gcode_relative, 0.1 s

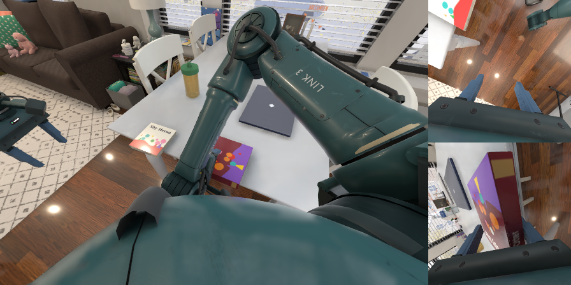R 349 -114 41, 53 -53 -66, -46 46 -75, 74. L 468 302 154, -1 0 -100, -88 47 0, 68. Camera 101 -26 474, 59 -21 -78, -34 -94 0

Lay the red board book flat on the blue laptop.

T1 G91 G1 X2.0 Y-1.7 Z11.4 A0.0 B0.0 C0.0 S65.0
